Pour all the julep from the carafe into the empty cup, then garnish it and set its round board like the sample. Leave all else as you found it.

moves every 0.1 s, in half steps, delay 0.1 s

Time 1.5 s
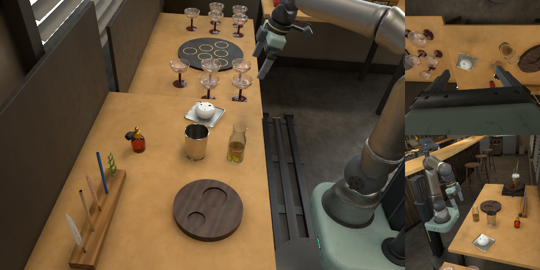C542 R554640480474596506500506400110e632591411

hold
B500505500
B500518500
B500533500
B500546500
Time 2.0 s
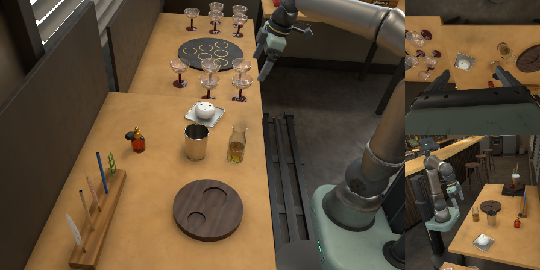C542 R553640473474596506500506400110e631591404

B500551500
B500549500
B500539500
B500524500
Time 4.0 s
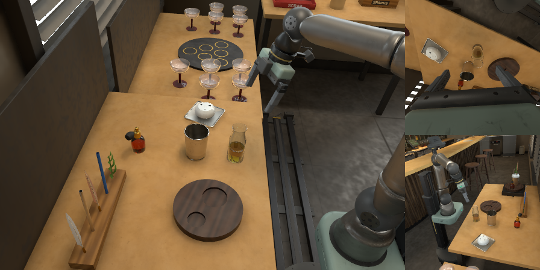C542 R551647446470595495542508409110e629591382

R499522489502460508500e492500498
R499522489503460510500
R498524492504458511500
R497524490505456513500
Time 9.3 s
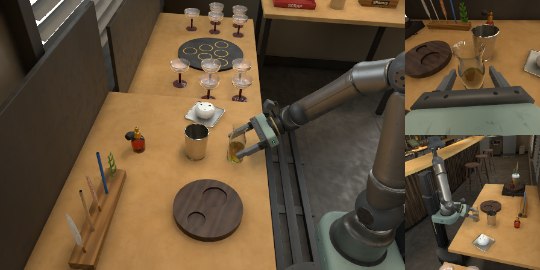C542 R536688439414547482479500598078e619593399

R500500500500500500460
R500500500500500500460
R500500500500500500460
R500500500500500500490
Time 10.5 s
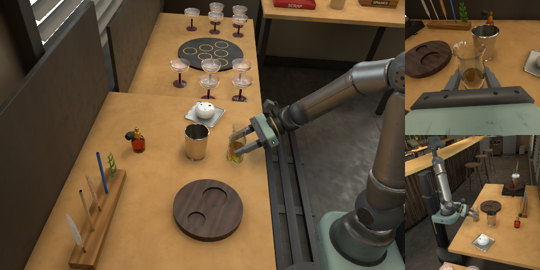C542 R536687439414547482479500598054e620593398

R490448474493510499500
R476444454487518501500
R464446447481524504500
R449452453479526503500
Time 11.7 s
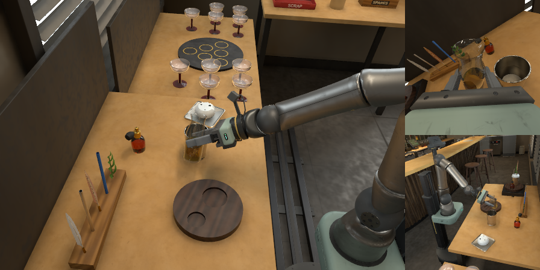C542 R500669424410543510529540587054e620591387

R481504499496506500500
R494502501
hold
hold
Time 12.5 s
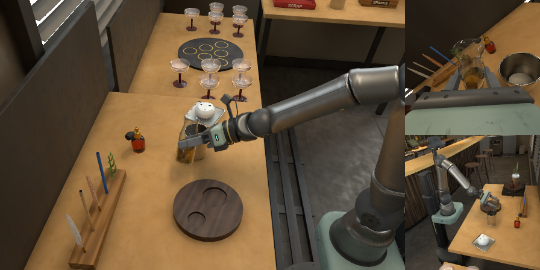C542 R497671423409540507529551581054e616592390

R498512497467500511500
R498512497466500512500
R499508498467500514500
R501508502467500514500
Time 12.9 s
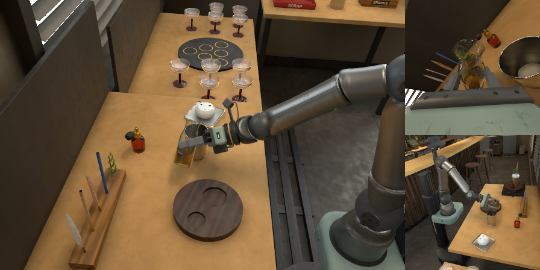C542 R497673423405532498523572565054e613593395

R501506502464500513500
R501504502466500512500e488508532
R501498502467500511500
R501494502467500511500
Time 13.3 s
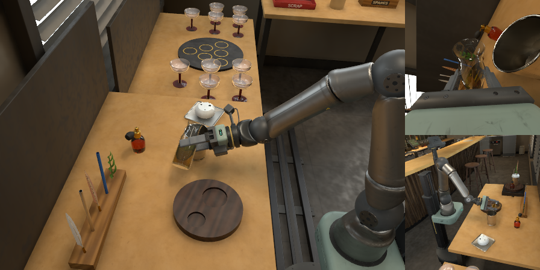C542 R497674423403522491516589544054e610595401

R500492500472500511500
R501492502478500510500
R501492502482500508500
R501494502485500506500
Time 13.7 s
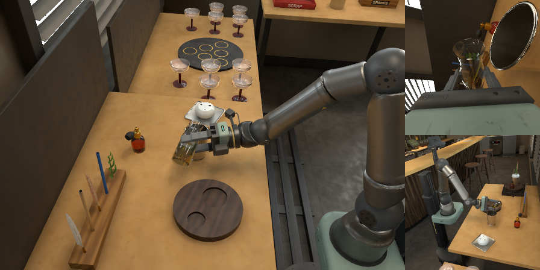C542 R497672423402513488509596526054e608596404

R500492500487500505500
R500492500487500505500
R501494502489500504500
R502494503489500504500
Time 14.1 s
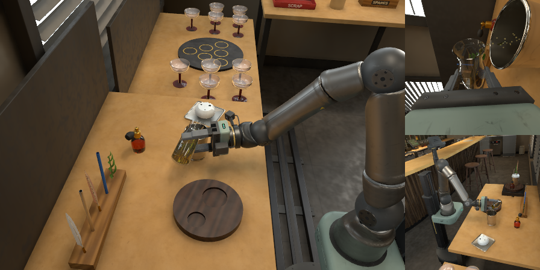C542 R497671424401508487506598517054e607597406

R501494502489500504500
R499494503489500504500
R501494502490500503500
R501494502491500505500
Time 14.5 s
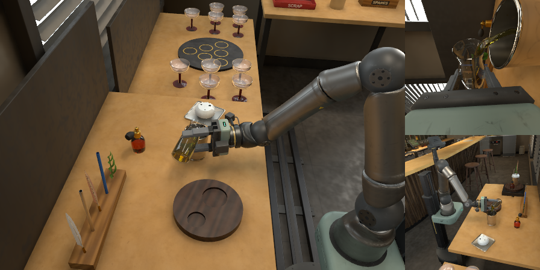C542 R498670424401505486503600509054e607597407

R501494502491500505500
R499494503489500504500
R501492502489500504500
R501492502489500504500
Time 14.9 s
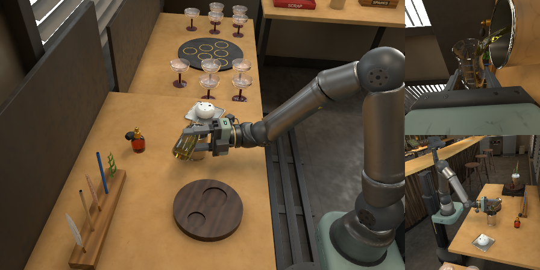C542 R498669425401500486500600501054e606598408

R502492503489500504500
R502492503487500505500
R502492503487500505500
R501490506487500505500
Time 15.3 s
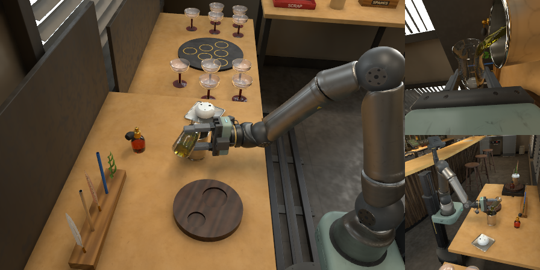C542 R498667425401496486497600491053e606598409

R501490506485500506500
R503490505485500506500
R503490505483500507500
R502486508480500509500
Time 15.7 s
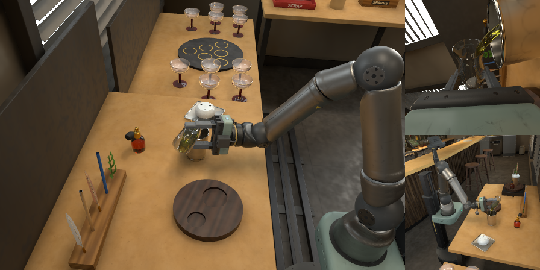C542 R499665427401489487492598480053e606599411

R503486510477500508500
R504484511475500509500e503504517
R504484511475500509500
R505486513475500509500
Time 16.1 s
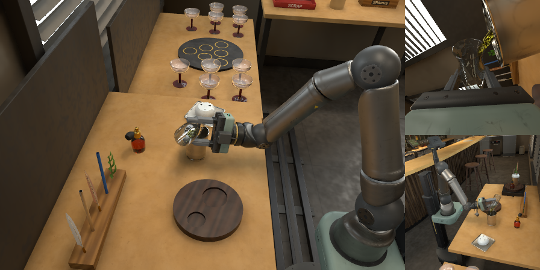C542 R499662429402481490486591462053e606600414

R506488510477500508500
R503490510482500508500
R501492506487500505500
R501494506490500503500
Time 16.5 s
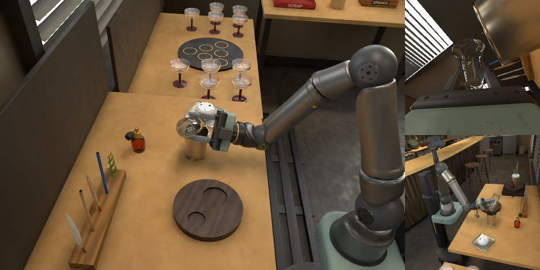C542 R500659431404475493482584449053e605601416

hold
hold
hold
hold
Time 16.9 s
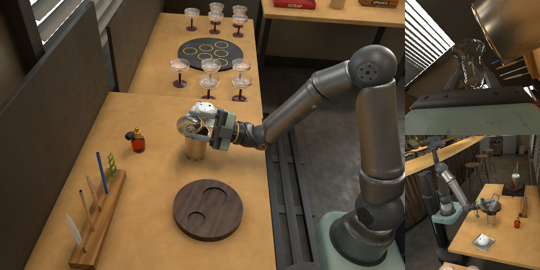C542 R500659432404474493481583448053e605601416

hold
hold
hold
hold
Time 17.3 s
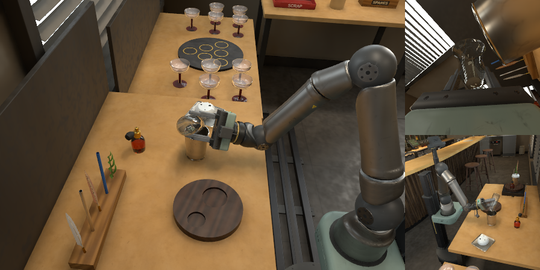C542 R500659432404474493481583448053e605601416

hold
hold
hold
hold
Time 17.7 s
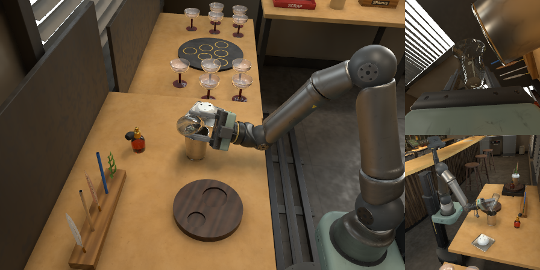C542 R500659432404474493481583448053e605601416

hold
hold
hold
hold
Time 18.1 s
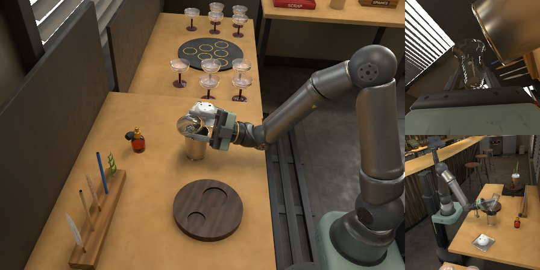C542 R500659432404474493481583448053e605601416

hold
hold
hold
hold
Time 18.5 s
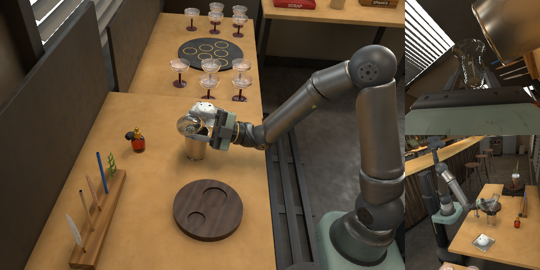C542 R500659432404474493481583448053e605601416

hold
hold
hold
hold
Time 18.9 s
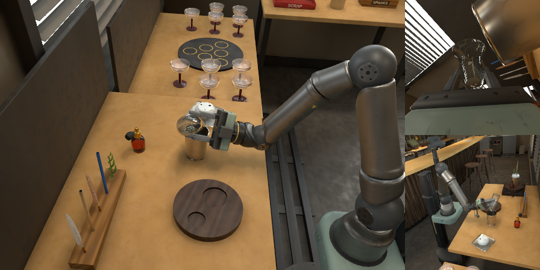C542 R500659432404474493481583448053e605601416

hold
hold
hold
hold
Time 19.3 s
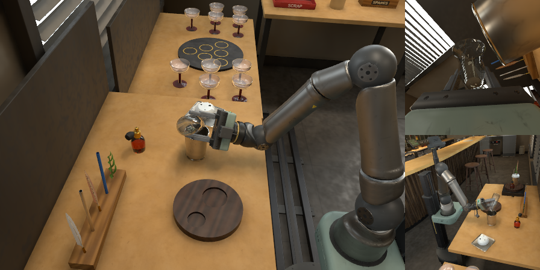C542 R500659432404474493481583448053e605601416

hold
hold
hold
hold
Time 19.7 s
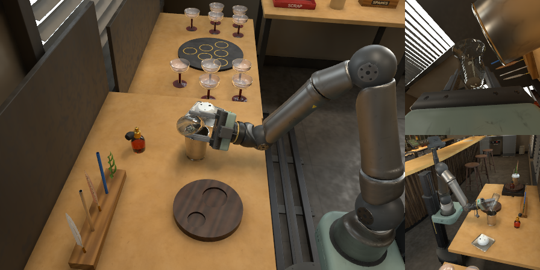C542 R500659432404474493481583448053e605601416

hold
hold
hold
hold
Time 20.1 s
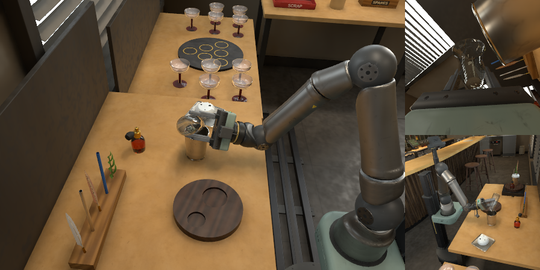C542 R500659432404474493481583448053e605601416

hold
R498502497505500497500
R499506494511500496500
R497512490519500494500
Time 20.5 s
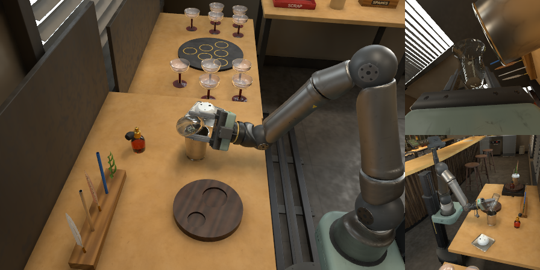C542 R500660431403476492482586451053e606600416

R494518485528500489500
R495520482534500488500
R495522482538500486500
R493524483541500484500
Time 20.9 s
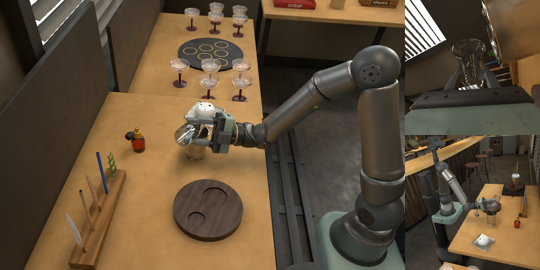C542 R499664428402487488490596474053e606599412

R493524483546500484500
R495526487548500483500
R499524487548498483500
R511506487550496486500
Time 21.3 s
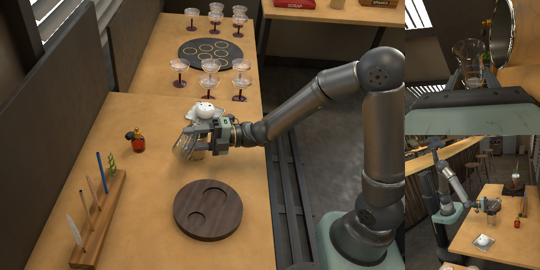C542 R498670424401504486503599510053e607597407

R524486486551492490500
R539470488549488493500
R547464490548484496500
R553476496549482498500
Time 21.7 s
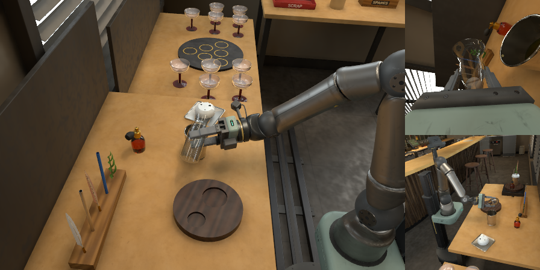C542 R506664422403516481506588547053e616592395

R552494503551482497500
R553516509548484496500
R556532515548484496500
R556542519548482496500
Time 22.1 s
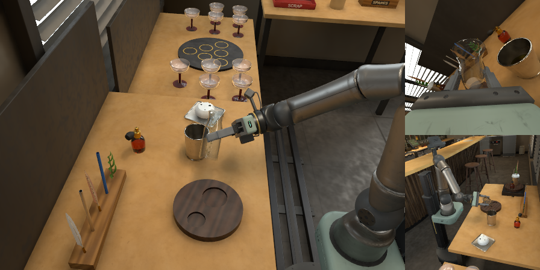C542 R518667423406527477500564577053e621591390

R557544523550482495500
R555542524550484495500
R552540528549484498500
R544534537548484496500
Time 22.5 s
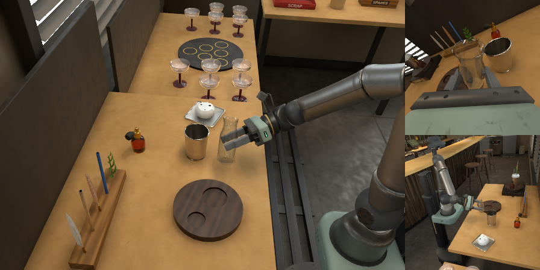C542 R530676429410538478490531595053e623591391

R534528545545484495500
R525528545539486496500
R515532540529490498500
R509536525516496500500
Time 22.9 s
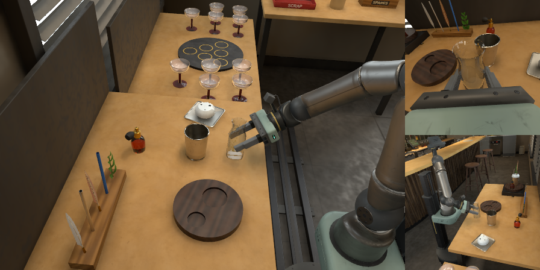C542 R536683438413546481480503598053e621592396

R503534510507500501500
R501522502502500499500
hold
R500500500
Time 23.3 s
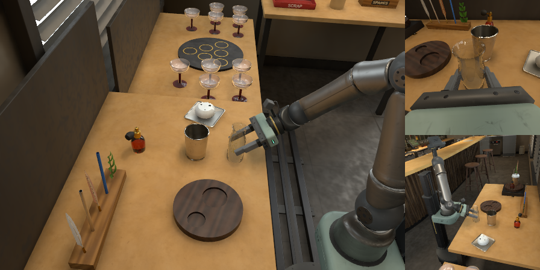C542 R536688439414547482479500598053e619593400

hold
hold
hold
hold
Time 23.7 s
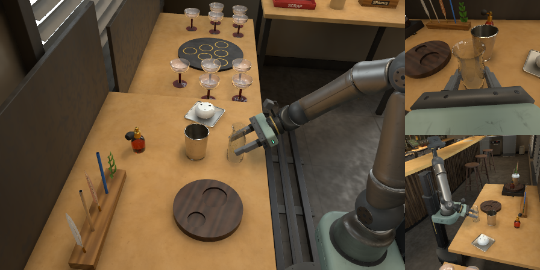C542 R536688439414547482479500598053e619593400

hold
hold
hold
hold
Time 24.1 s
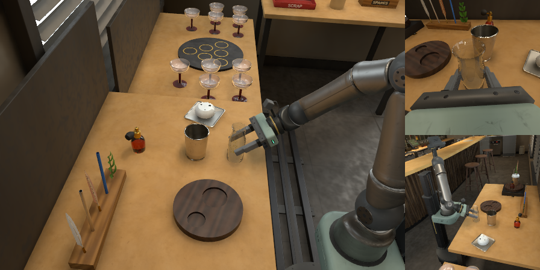C542 R536688439414547482479500598053e619593400

hold
hold
hold
hold
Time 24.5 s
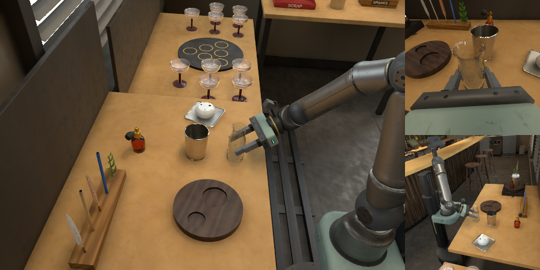C542 R536688439414547482479500598053e619593400

hold
hold
hold
hold
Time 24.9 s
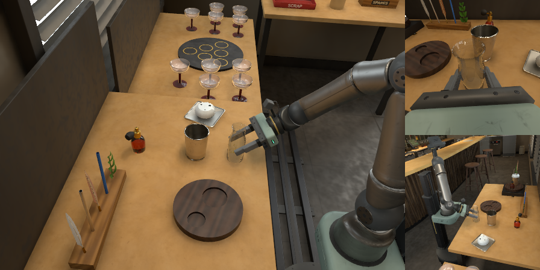C542 R536688439414547482479500598053e619593400

hold
hold
hold
hold
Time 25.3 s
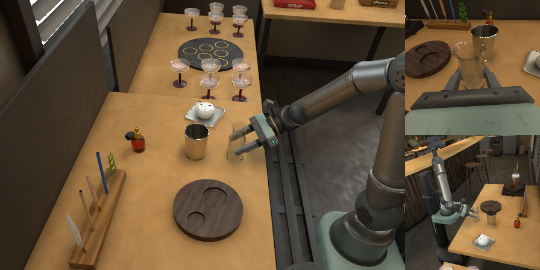C542 R536688439414547482479500598053e619593400

hold
hold
hold
hold
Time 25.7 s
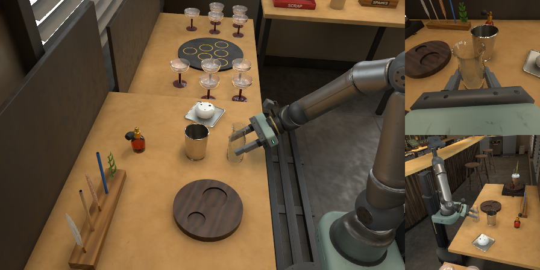C542 R536688439414547482479500598053e619593400

hold
hold
hold
hold
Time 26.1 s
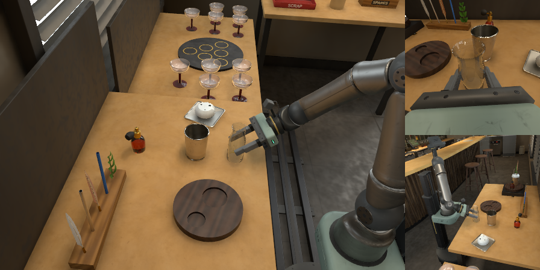C542 R536688439414547482479500598053e619593400

hold
hold
hold
hold
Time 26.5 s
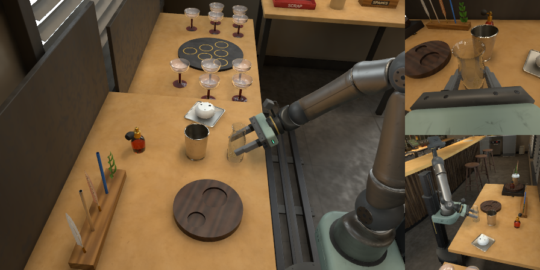C542 R536688439414547482479500598053e619593400

hold
hold
R500500500500500500523
hold
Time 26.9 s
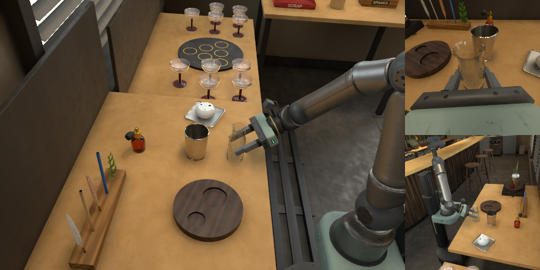C542 R536688439414547482479500598055e619593400

hold
hold
hold
R513494502
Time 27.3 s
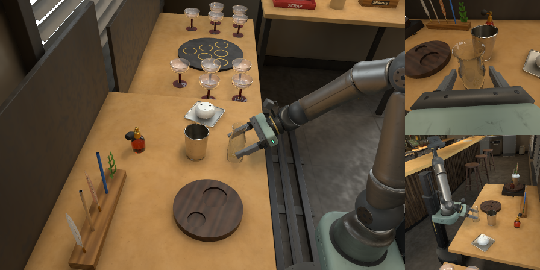C542 R536688439414547482479500598076e619593400

R528486505
R549472509
R566460516500500500503
R558442523500506496500
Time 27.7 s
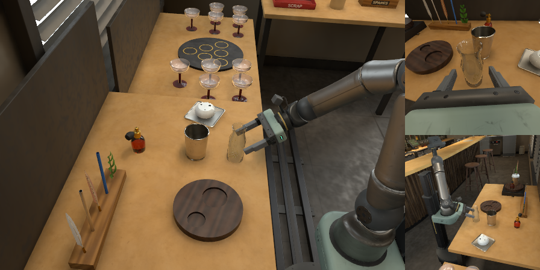C542 R546682442414547482480500598079e624591393

R532424528500512491505
R504414532499516487500
R486414540497520483504
R468434554496524481500
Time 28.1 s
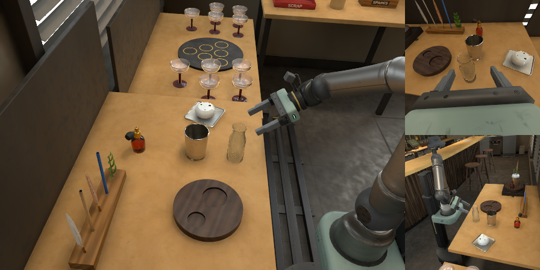C542 R549665449417555492491502600088e630591380

R457460570498526480503
R450492583498526480500
R448516584499524482500
R446534585498522485500
